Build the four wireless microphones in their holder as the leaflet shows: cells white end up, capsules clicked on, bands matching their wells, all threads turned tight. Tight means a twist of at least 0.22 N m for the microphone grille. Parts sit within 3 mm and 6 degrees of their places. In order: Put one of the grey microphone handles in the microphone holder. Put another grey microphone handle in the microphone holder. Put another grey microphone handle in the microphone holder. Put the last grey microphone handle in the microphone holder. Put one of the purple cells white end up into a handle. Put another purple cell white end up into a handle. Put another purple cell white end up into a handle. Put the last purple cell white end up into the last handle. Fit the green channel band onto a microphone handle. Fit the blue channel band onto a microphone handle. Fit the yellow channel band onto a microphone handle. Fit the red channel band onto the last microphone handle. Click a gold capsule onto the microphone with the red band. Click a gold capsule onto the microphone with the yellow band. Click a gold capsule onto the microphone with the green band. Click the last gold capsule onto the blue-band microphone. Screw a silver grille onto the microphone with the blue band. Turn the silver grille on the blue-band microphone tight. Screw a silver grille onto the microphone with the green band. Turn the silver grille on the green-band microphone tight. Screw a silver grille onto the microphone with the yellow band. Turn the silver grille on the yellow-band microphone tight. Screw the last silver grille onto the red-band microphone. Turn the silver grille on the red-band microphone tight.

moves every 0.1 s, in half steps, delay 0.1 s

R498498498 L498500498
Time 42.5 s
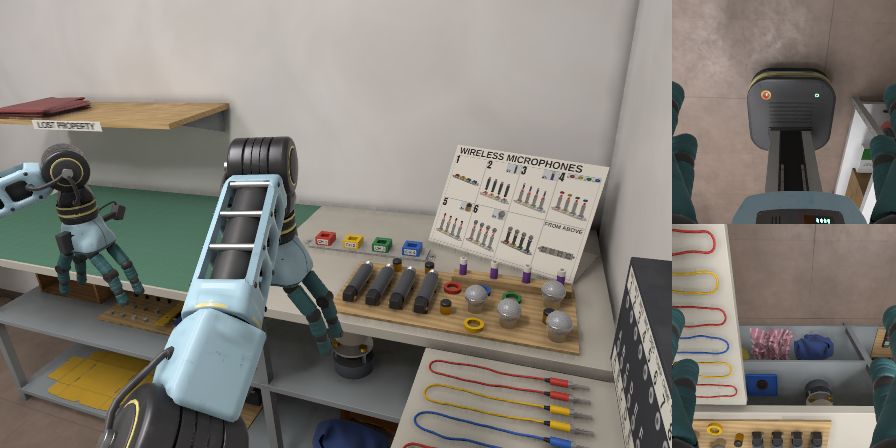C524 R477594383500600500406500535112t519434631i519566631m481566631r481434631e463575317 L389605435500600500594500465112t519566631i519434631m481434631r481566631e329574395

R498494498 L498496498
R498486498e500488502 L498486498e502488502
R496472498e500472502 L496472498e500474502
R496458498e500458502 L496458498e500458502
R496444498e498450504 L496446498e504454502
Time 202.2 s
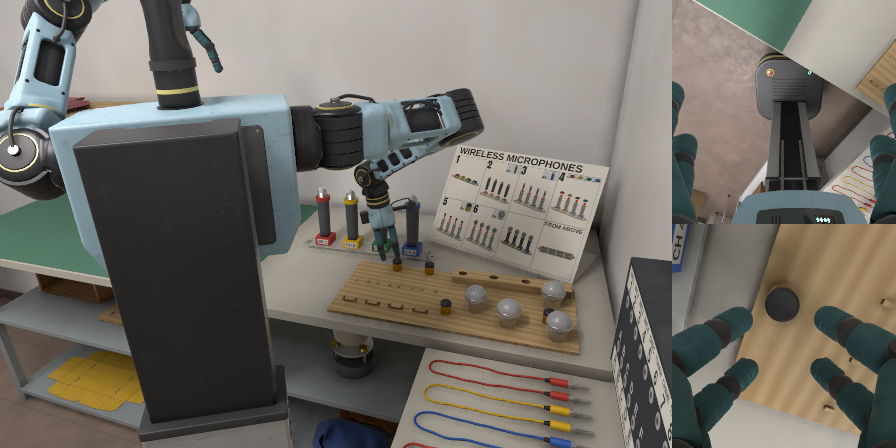C524 R525648539518598500500500400035t519474631i519525631m481525631r481475631e553551487 L414525540500600500599500515112t519566631i519434631m481434631r481566631e380494475

hold
R500516498
R500534500500502500500
R500546500
R498544500
R498530498
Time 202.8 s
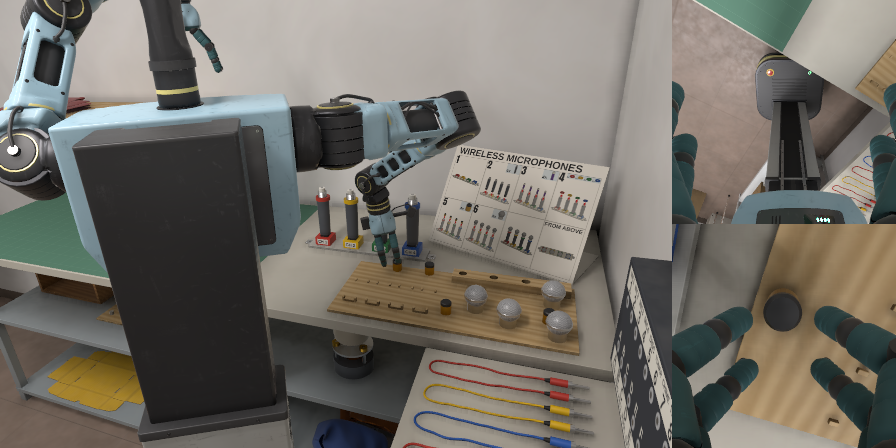C524 R526653539518598500499500400035t519474631i519525631m481525631r481475631e552553489 L414525540500600500599500515112t519566631i519434631m481434631r481566631e380494475

R500514496
hold
hold
R498498498
Rt500505500i500495500m500495500r500505500
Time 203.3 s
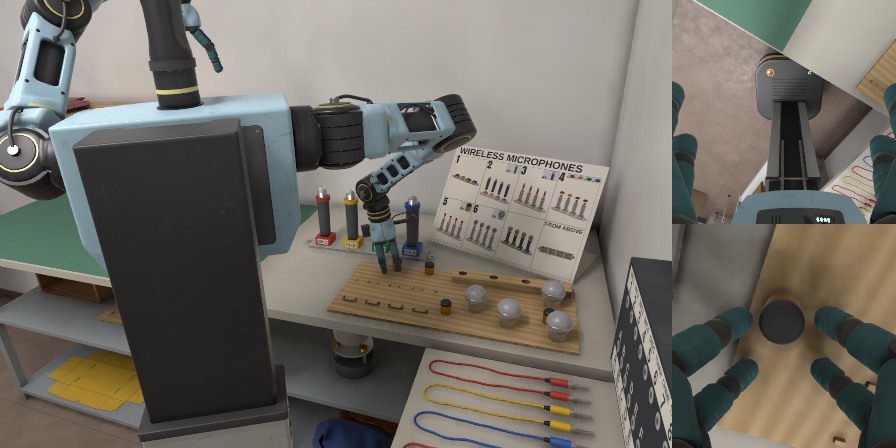C524 R526657539518598500499500400035t519474631i519525631m481525631r481475631e551554490 L414525540500600500599500515112t519566631i519434631m481434631r481566631e380494475

Rt500511500i500489500m500489500r500511500
Rt500511500i500489500m500489500r500511500
Rt500508500i500492500
Rt500504498i500492497m500493497r500507497
Rt500512494i500479491m500484492r500516492
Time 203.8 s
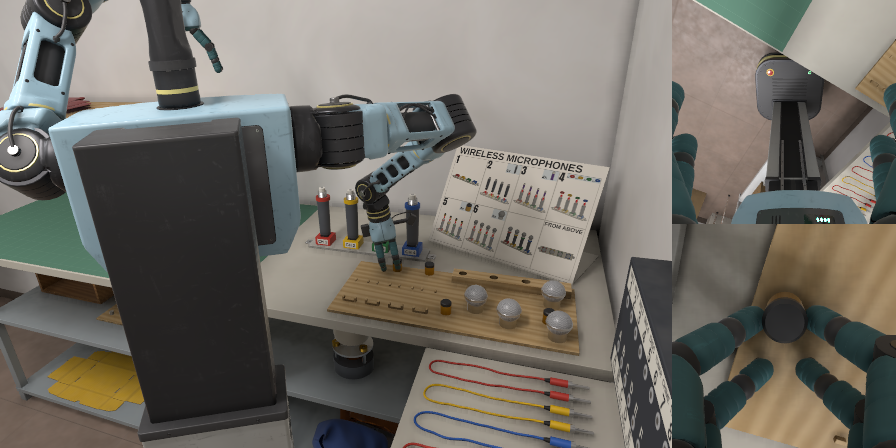C524 R526657539518598500499500400021t519482632i519519632m481515631r481486631e550554490 L414525540500600500599500515112t519566631i519434631m481434631r481566631e380494475

Rt500519490i500469483m500475485r500525485
Rm500479488r500521488
R498496498t500521491i500468483m500482490r500518490
R496480498e500488502
R492460499500498498500
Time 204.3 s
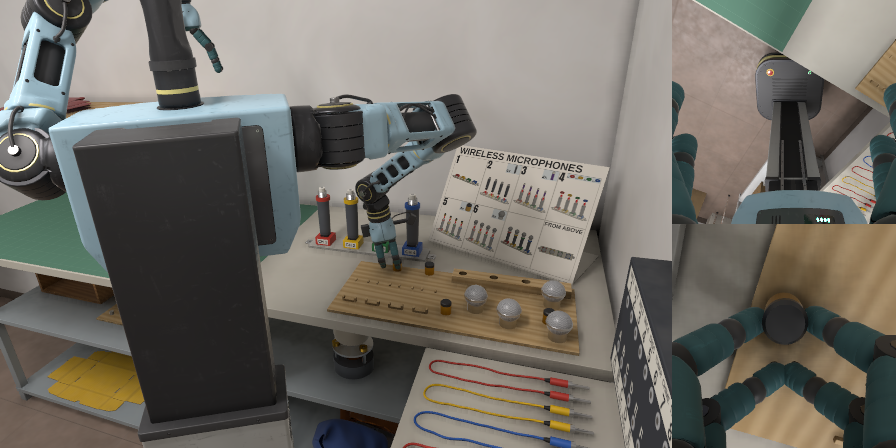C524 R526657539518598500499500400018t519484630i519518631m481505626r481495626e550554490 L414525540500600500599500515112t519566631i519434631m481434631r481566631e380494475

R476442504502492498500
R455432510504484498500
R429428517508474497500
R412428525510466497500
R403428534510462497500
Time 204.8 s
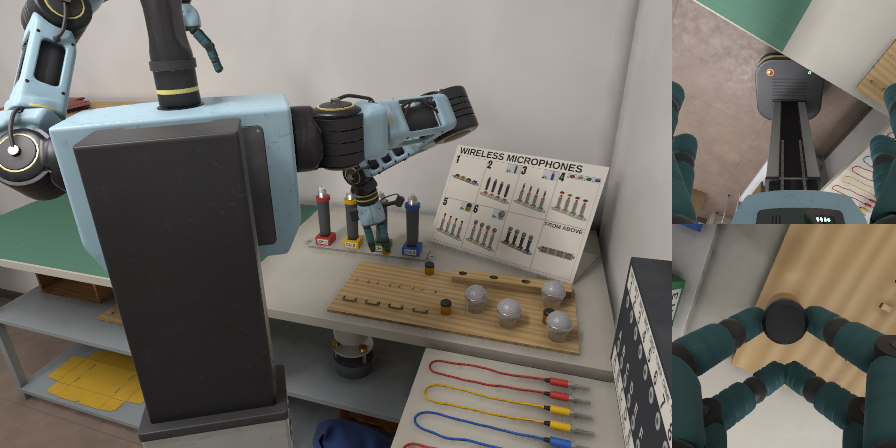C524 R517643541519598506510504401018t519484630i519518631m481505626r481495627e551550490 L414525540500600500599500515112t519566631i519434631m481434631r481566631e380494475

R404428544510460497500
R407426557512458497500
R416426569512456499500e454472545
R425426578514456501500e454468541
R432426585514458503500e455474537
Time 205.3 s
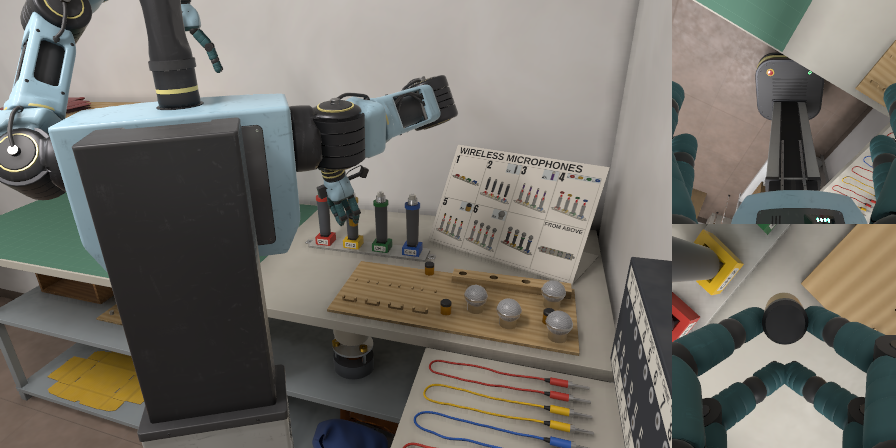C524 R496627554517597519541511410018t519484630i519518631m481505626r481495627e544545498 L414525540500600500599500515112t519566631i519434631m481434631r481566631e380494475

R438428588514458503500e457480532
R445430590512460503500
R448438587512462503500
R455448579510466503500
R466470560508474503500
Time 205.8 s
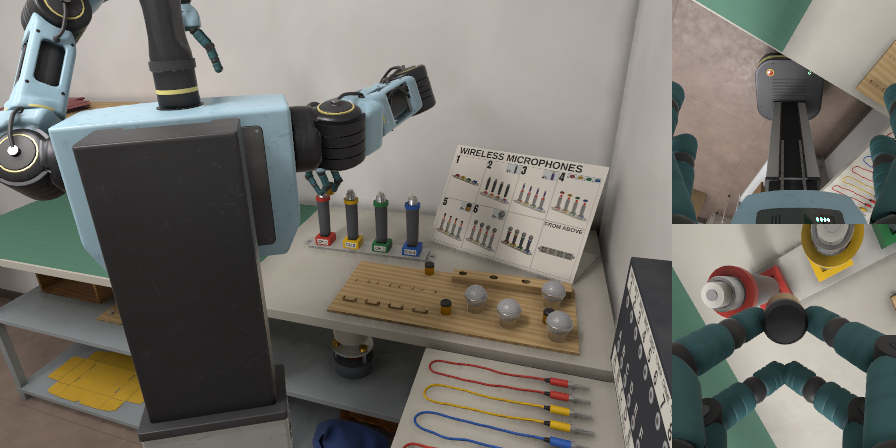C524 R483613574507595532567519428018t519484630i519518631m481505626r481495627e534540505 L414525540500600500599500515112t519566631i519434631m481434631r481566631e380494475

R478490538508482501500
R488500519506490501500
hold
hold
hold
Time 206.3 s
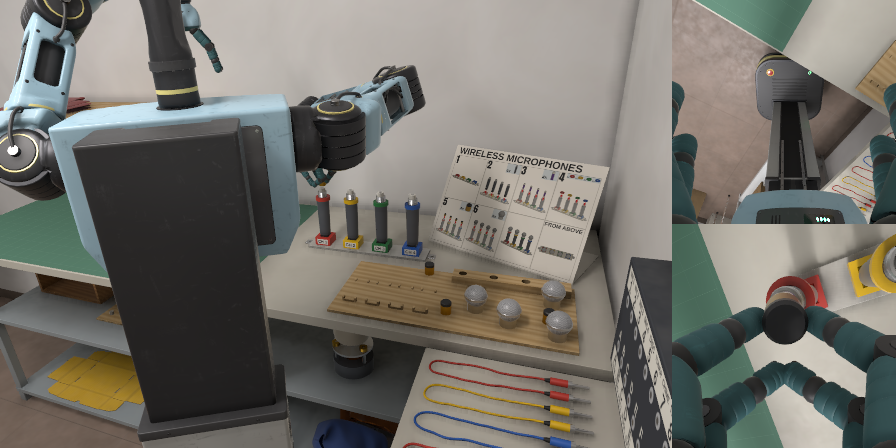C524 R479610582502593536574523437018t519484630i519518631m481505626r481495627e529540508 L414525540500600500599500515112t519566631i519434631m481434631r481566631e380494475

Rt500523489i500463477m500478485r500522485
R498502500496500498500t500530483i500455466m500469476r500531475
R498506502494500497500t500531482i500454464m500468474r500532474
R498506502494500497500t500532482
R498506500i500454463r500532473
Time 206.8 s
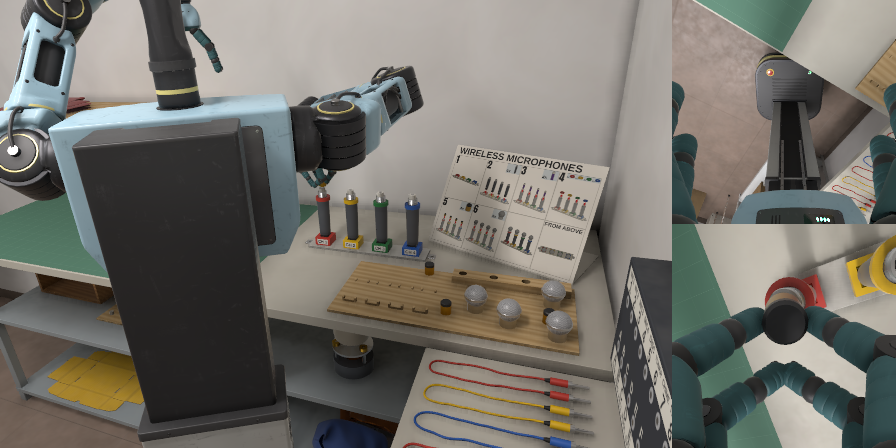C524 R479611582503594534574520436017t518484630i519517631m481505626r481495626e528541509 L414525540500600500599500515112t519566631i519434631m481434631r481566631e380494475

R498506498t500531482
R498506498
R498506498
R498506498
R498504500
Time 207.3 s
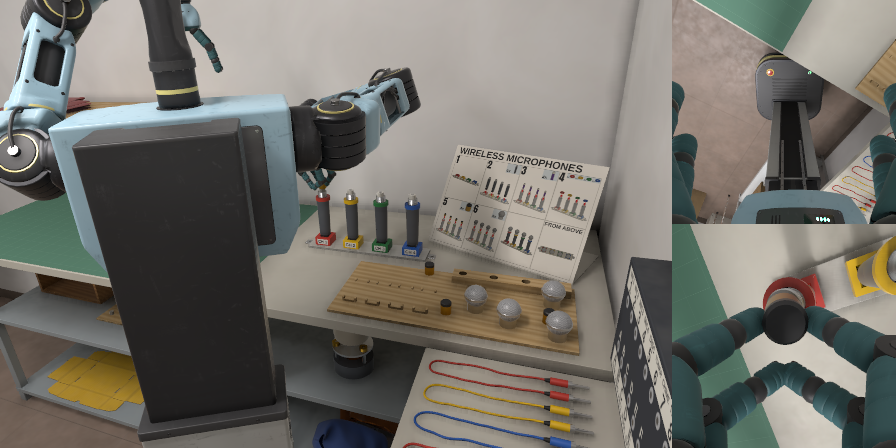C524 R479613583503594533574519436017t518484630i519517631m481505626r481495626e527542509 L414525540500600500599500515112t519566631i519434631m481434631r481566631e380494475

R498502500
R496500504
R495500507498500500500
R493498509489500495500
R495498507479500490500
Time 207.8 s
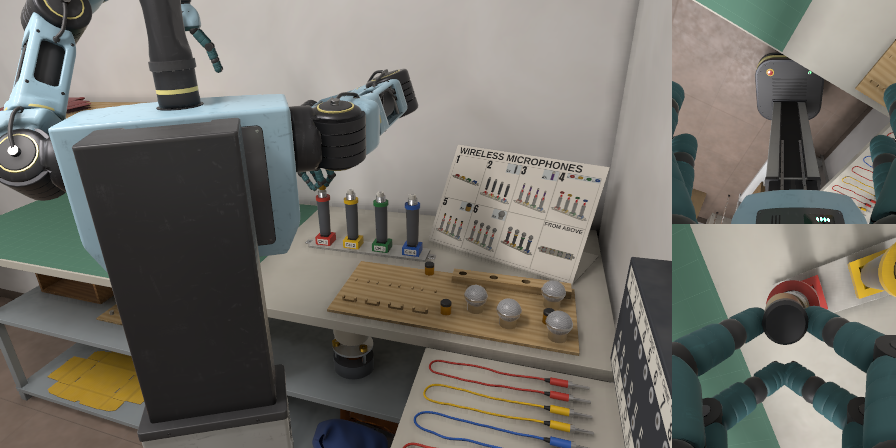C524 R478614584504595532574519436017t518484630i519517631m481505626r481495626e526542510 L414525540500600500599500515112t519566631i519434631m481434631r481566631e380494475

R495498507473500487500
R494498505473500487500
R496500500477500490500
R498500496483500494500
R499502494
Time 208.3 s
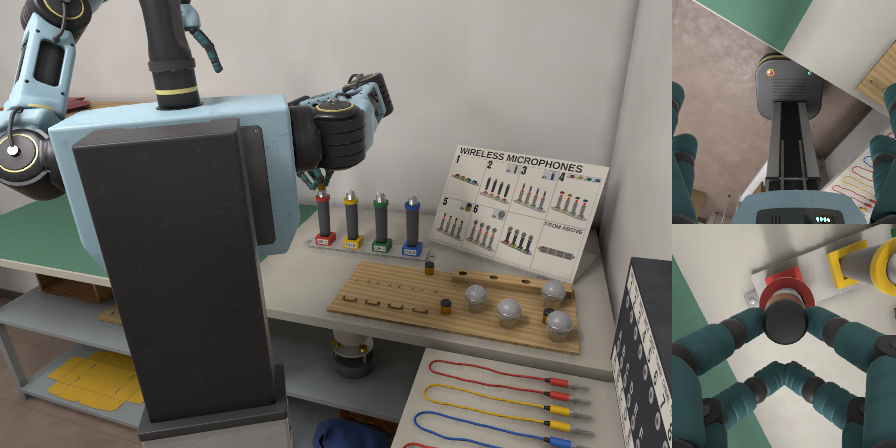C524 R478614585512598513575499434017t518484630i519517631m481505626r481495626e514544515 L413525540500600500599500515112t519566631i519434631m481434631r481566631e380494475

R499504492498500496500
R499508494
R500510496
R500510498
R500514496
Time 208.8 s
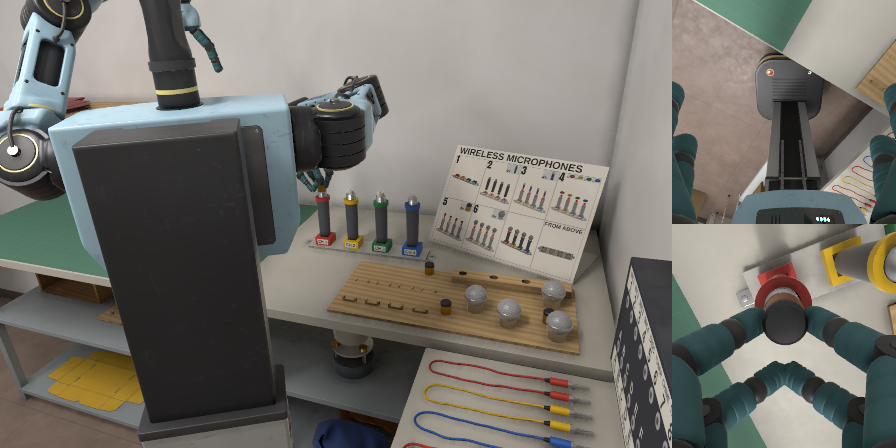C524 R478616585514598511575497434017t518484630i519517631m481505626r481495626e511545515 L414525540500600500599500515112t519566631i519434631m481434631r481566631e380494475

R500518496
R500522498
R502526498
R500500502500500500500t500532481i500454465
R502498500498500502500
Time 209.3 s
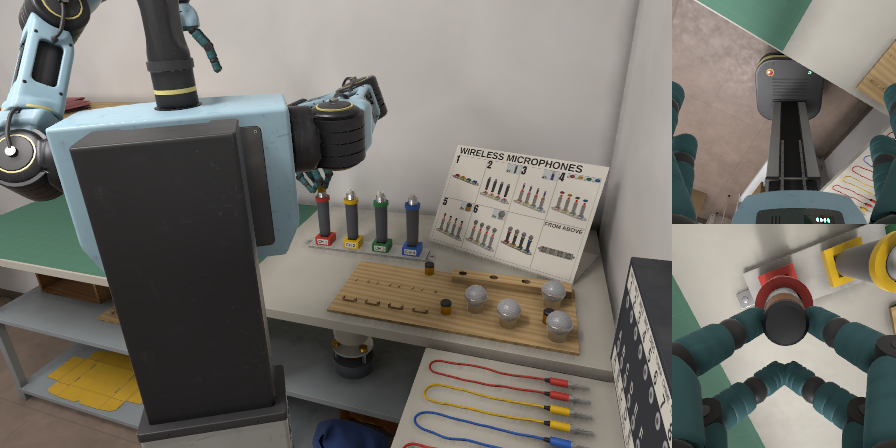C524 R478616584515598512575497434017t519484629i519517630m481505626r481495626e510546515 L413525539500600500599500515112t519566631i519434631m481434631r481566631e380494475

R502500500498500502500
hold
hold
hold
hold
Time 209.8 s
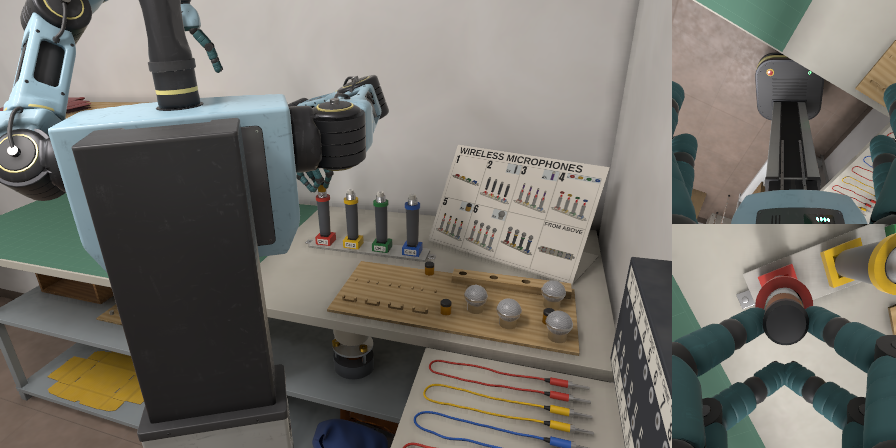C524 R478616585514598511575497434017t518484629i519518631m481505626r481495626e511545515 L414525540500600500599500515112t519566631i519434631m481434631r481566631e380494475

Rt500527485i500458472m500472479r500528478
R500502498498500502500t500512496i500480492m500487493r500513493
Rt500499500i500501500m500501500r500499500
Rt500497500i500503500m500503500r500497500
Rt500496500i500504500m500504500r500496500
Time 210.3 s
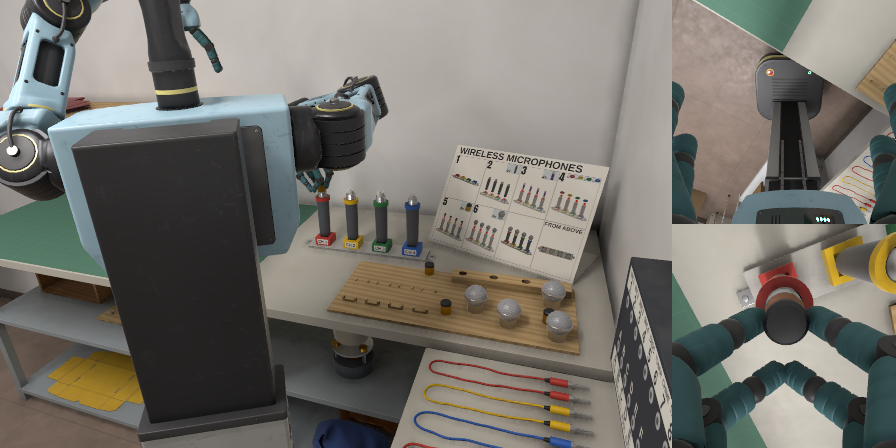C524 R478616585513599510575497434021t518483630i519520631m481507627r481494627e511545515 L414525540500600500599500515112t519566631i519434631m481434631r481566631e380494475

R500500498t500492501i500506500m500512502r500488502
Rt500492501i500506500m500514503r500486503
R500496496t500496501i500503500m500513503r500487503
Rm500509502r500491502
Ri500499500
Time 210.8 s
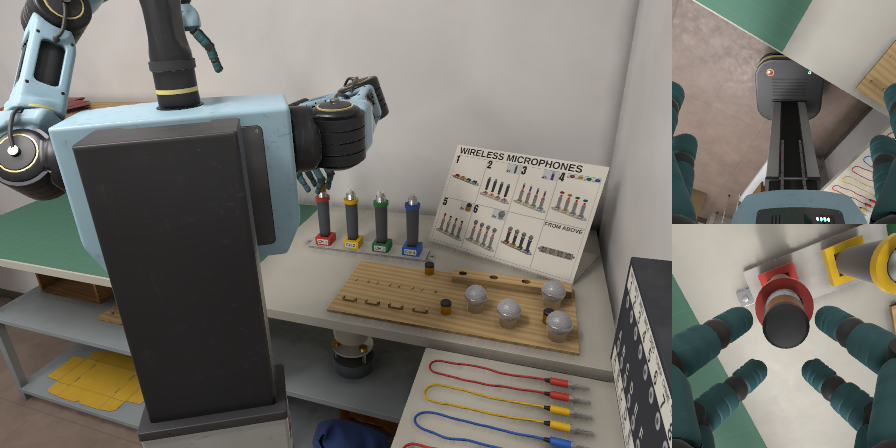C524 R478616585513599510575497434035t518475631i519526631m481521630r481480630e511545515 L414525540500600500599500515112t519566631i519434631m481434631r481566631e380494475

R500496498m500503501r500497501
R500482498r500498501
R500466496
R514456483500502500500
R535458466498506502500
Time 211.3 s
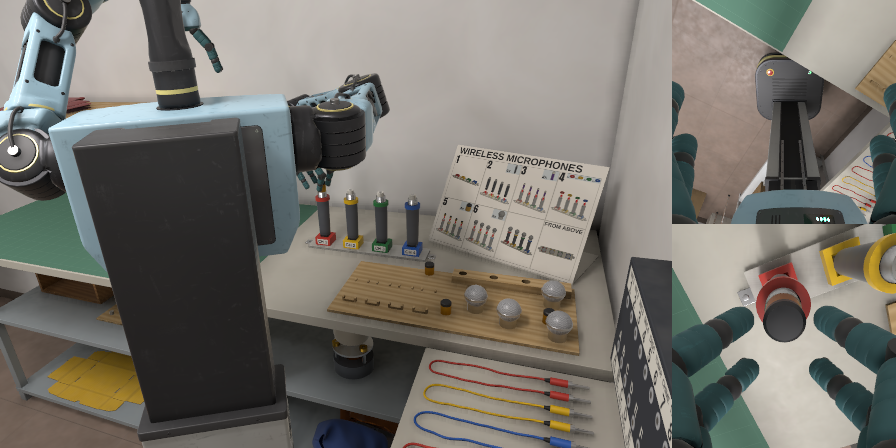C524 R478613585513599510575497434034t518475631i519525631m481525631r481475631e511544515 L414525540500600500599500515112t519566631i519434631m481434631r481566631e380494475

R561468446498508502500
R582482432496510504500
R593500423494512505500
R598512418495514507500
R598524416495514507500
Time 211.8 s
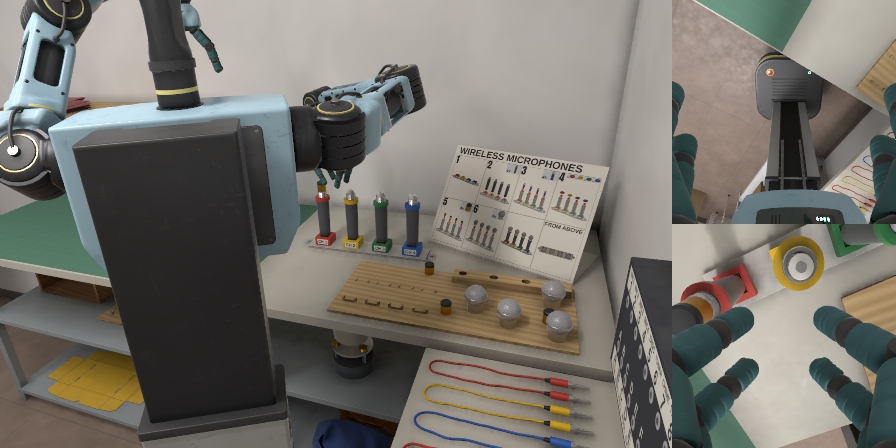C524 R494608572511599508570498429034t518475631i519525631m481525631r481475631e530540508 L414525540500600500599500515112t519566631i519434631m481434631r481566631e380494475

R596534416495514507500
R594546418492514505500
R595554420492514505500
R591560423495514507500
R589564423495514507500
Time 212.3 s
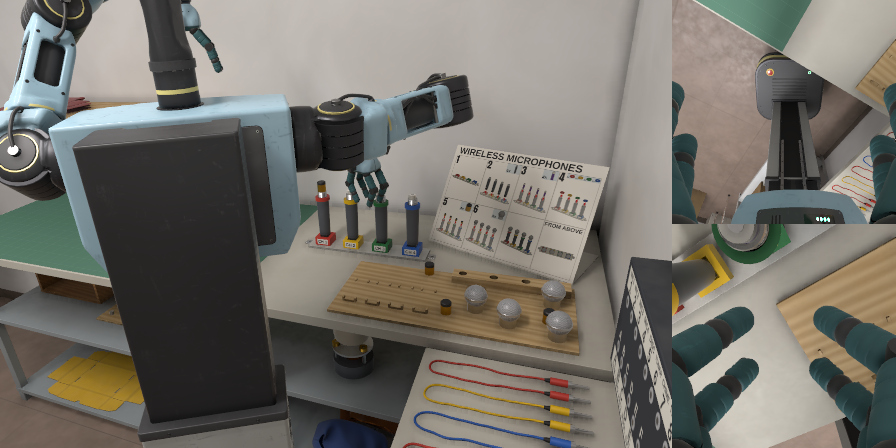C524 R515617555507600504563499422034t518475631i519525631m481525631r481475631e550544491 L414525540500600500599500515112t519566631i519434631m481434631r481566631e380494475

R587566425495514507500
R585566425497514506500
R582568430496512504500
R578568432496512504500
R570566439496512504500
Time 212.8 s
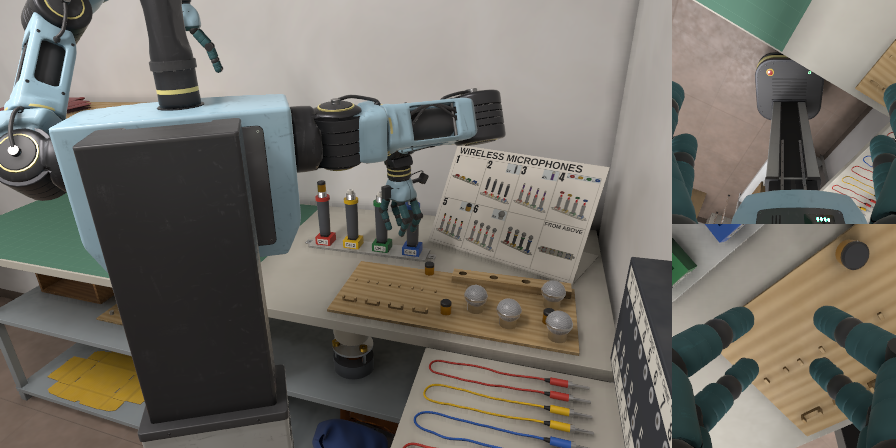C524 R535633539502600501554500416034t518475631i519525631m481525631r481475631e560549474 L414525540500600500599500515112t519566631i519434631m481434631r481566631e380494475

R563564446498510504500
R546556459500508502500
R528546473500504502500
R513530485
hold
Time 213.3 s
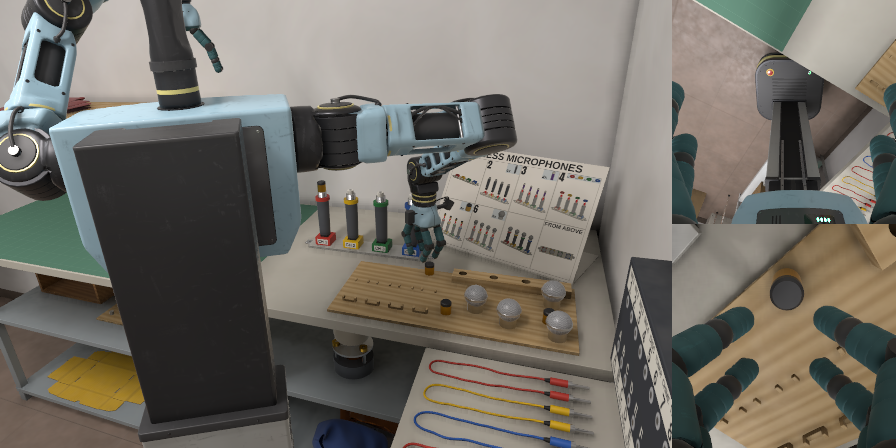C524 R546646530499600499549500413034t518475631i519525631m481525631r481475631e563551466 L414525540500600500599500515112t519566631i519434631m481434631r481566631e380494475

hold
hold
R500516500502500498500
R500534502
R500544502502500498500
R498542500
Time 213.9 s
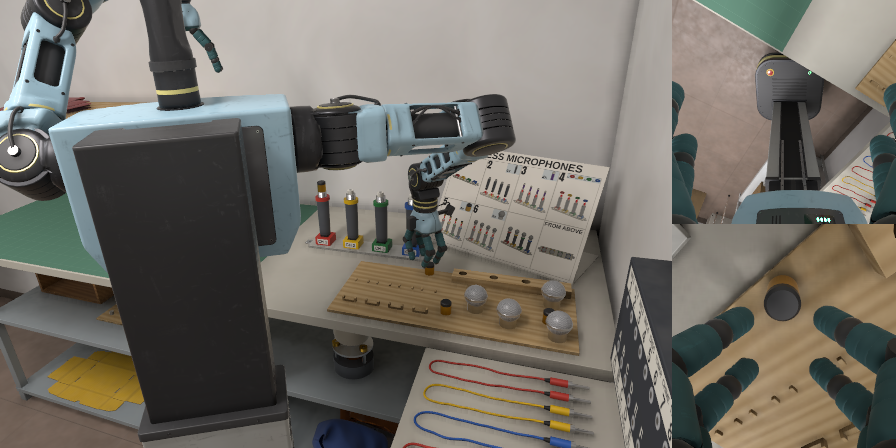C524 R547650529499600500549500413034t518475631i519525631m481525631r481475631e562551468 L414525540500600500599500515112t519566631i519434631m481434631r481566631e380494475

R498528498
R498514498
hold
hold
hold
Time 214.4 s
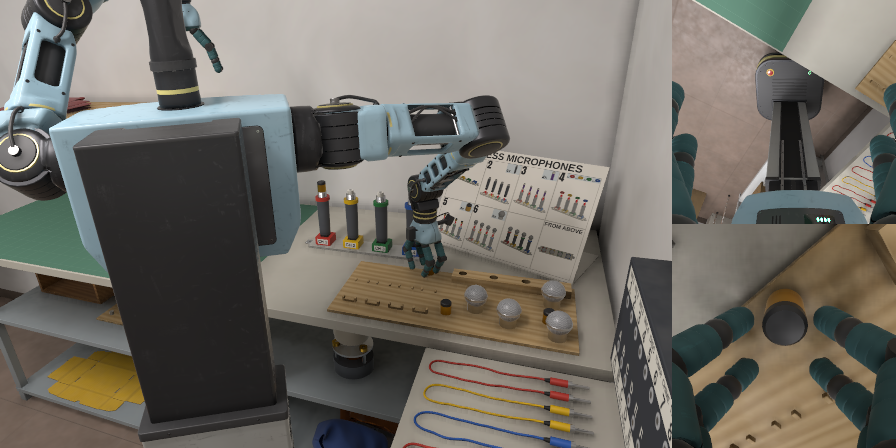C524 R547656530500600500549500413034t518475631i519525631m481525631r481475631e561553471 L414525540500600500599500515112t519566631i519434631m481434631r481566631e380494475

Rt500512500i500488500m500489500r500512500
hold
Rt500512500i500488500m500488500r500512500
Rt500503498i500494497m500496498r500505497
Rt500510494i500481491m500487493r500514492
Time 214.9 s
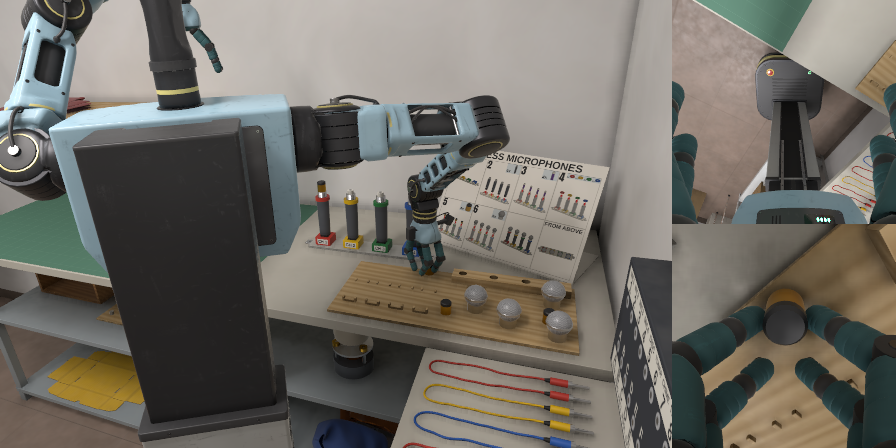C524 R547656530500600500549500413021t518483632i519519633m481514631r481487631e561553471 L414525540500600500599500515112t519566631i519434631m481434631r481566631e380494475

Rt500518490i500470484m500478487r500523486
R498490498t500519490i500469483m500478487r500522487
R498472498t500521491i500469483m500482490r500517490
R490452503
R483438512502500500500t500520492
